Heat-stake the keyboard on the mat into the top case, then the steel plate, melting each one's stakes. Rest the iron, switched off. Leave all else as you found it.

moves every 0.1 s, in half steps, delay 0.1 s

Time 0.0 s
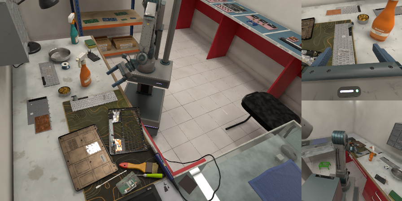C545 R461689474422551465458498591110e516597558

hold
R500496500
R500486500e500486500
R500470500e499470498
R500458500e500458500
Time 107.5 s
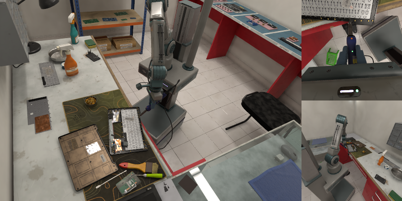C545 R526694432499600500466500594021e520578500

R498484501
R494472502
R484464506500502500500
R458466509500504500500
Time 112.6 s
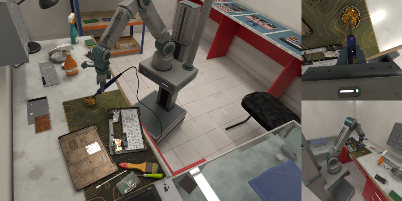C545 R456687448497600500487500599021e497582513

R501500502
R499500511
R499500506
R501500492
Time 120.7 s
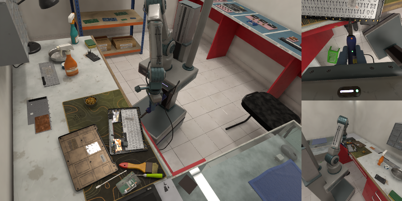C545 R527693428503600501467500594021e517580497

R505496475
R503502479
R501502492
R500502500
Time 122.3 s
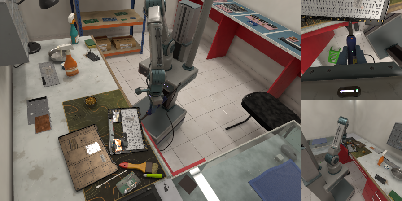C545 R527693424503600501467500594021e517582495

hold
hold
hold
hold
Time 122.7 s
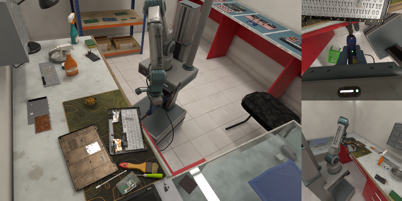C545 R527693424503600501467500594021e517582494

R501500502
hold
hold
hold
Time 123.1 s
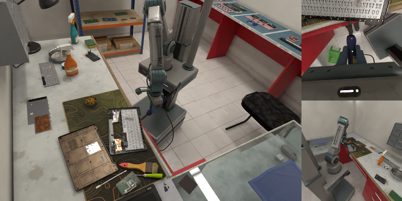C545 R528693424503600501467500594021e517582495

R498496501
R499492498
R503492485
R507496474
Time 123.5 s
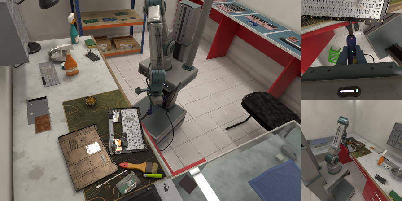C545 R527693424503600501467500594021e517582495

R505502481
R502504493
R500504500
hold
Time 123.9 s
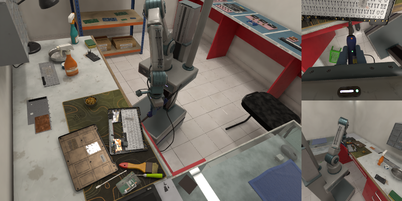C545 R528693420503600501467500594021e517584492

hold
hold
hold
hold
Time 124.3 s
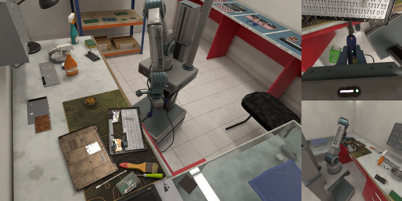C545 R528693420503600501467500594021e517584492

hold
R500500500
hold
hold
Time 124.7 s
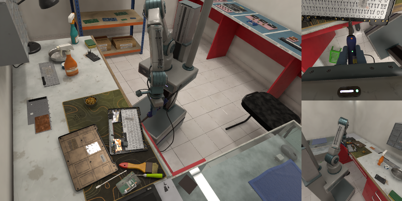C545 R528693420503600501467500594021e517584492

hold
hold
hold
R500500500
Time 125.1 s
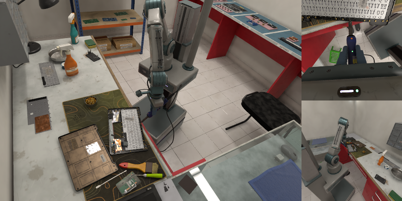C545 R528693420503600501467500594021e517584492

hold
hold
hold
R498502501
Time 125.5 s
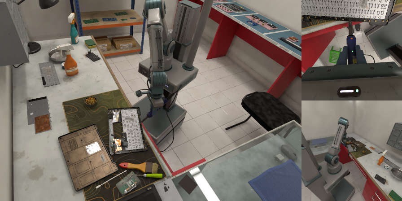C545 R528693420503600501467500594021e517584492

hold
hold
R500500500
hold
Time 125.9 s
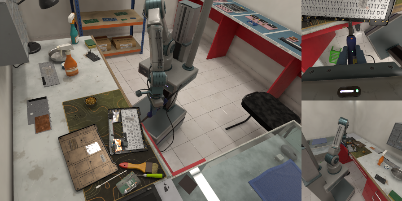C545 R528694420503600501467500594021e517584492

R501496502
R502492499
R503492485
R507496474
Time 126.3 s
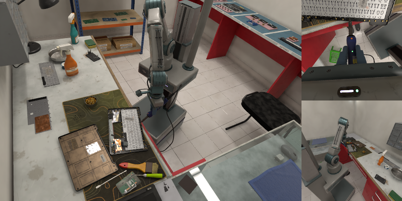C545 R528693419503600501467500594021e517584491

R505500481
R502502493
R500504500
R500504500
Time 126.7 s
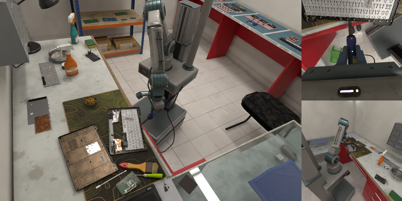C545 R529693416503600501467500594021e517585490

hold
hold
hold
hold
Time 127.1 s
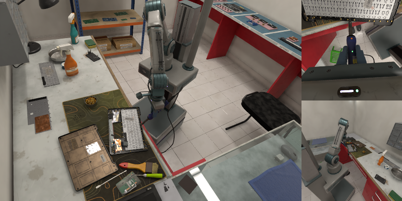C545 R529693416503600501467500594021e517586489

hold
hold
hold
R500500500
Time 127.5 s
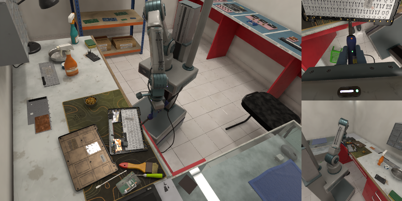C545 R529693416503600501467500594021e517586489

hold
hold
hold
hold
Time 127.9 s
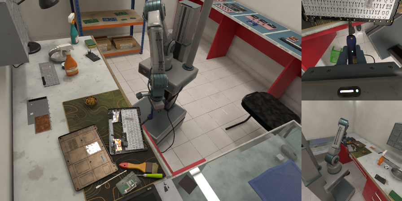C545 R529694416503600501467500594021e517586489

R501502502
hold
hold
hold
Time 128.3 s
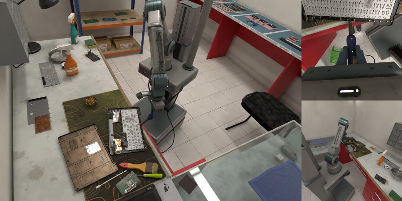C545 R529694416503600501467500594021e517586489

hold
hold
hold
hold
